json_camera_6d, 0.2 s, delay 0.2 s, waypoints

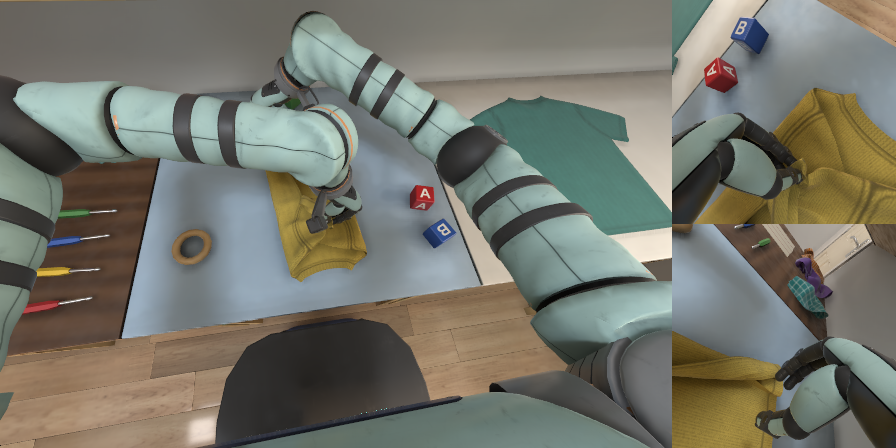R -138 -214 500, -7 31 95, -99 -12 -3, 36, tips 13 15 105, 17 63 105, 3 63 105. L -11 -9 441, -44 42 79, -86 6 -51, 0, tips 14 -34 104, 17 -47 105, 3 -44 104. Base. Head -9 49. Camera 439, 4 -41 -91
{"right": {"position": [-0.138, -0.214, 0.500], "rotation": [-0.103, 0.943, -0.315, -0.992, -0.119, -0.030], "gripper": 0.036, "thumb": [0.013, 0.015, 0.105], "index": [0.017, 0.063, 0.105], "middle": [0.003, 0.063, 0.105]}, "left": {"position": [-0.011, -0.009, 0.441], "rotation": [0.259, 0.906, -0.336, -0.859, 0.057, -0.508], "gripper": 0.000, "thumb": [0.014, -0.034, 0.104], "index": [0.017, -0.047, 0.105], "middle": [0.003, -0.044, 0.104]}, "base": [0.000, 0.000, 0.000], "head": [-0.150, 0.849]}

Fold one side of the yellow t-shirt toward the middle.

{"right": {"position": [-0.139, -0.214, 0.500], "rotation": [-0.103, 0.943, -0.315, -0.993, -0.118, -0.029], "gripper": 0.036, "thumb": [0.013, 0.016, 0.105], "index": [0.017, 0.063, 0.105], "middle": [0.003, 0.063, 0.105]}, "left": {"position": [-0.025, -0.009, 0.431], "rotation": [0.251, 0.908, -0.337, -0.866, 0.055, -0.497], "gripper": 0.000, "thumb": [0.016, -0.058, 0.092], "index": [0.017, -0.029, 0.097], "middle": [0.004, -0.038, 0.100]}, "base": [0.000, 0.000, 0.000], "head": [-0.150, 0.849]}
